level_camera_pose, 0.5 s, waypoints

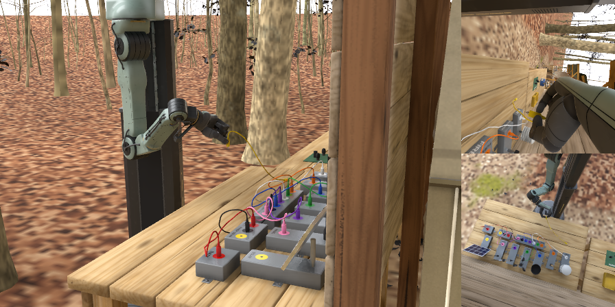R -12 394 1912, 83 56 -3, 4 0 100, 1, tips 23 41 129, 24 67 131, 8 54 76, -13 52 67. Base. Camera 625, 0 23 97, 100 2 0
R497598728583556497504500600001t500500500i500500500m500500500r500500500 B500500500

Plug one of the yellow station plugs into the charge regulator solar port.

R497598728583556497504500600000t500504498i501495497 B636490417
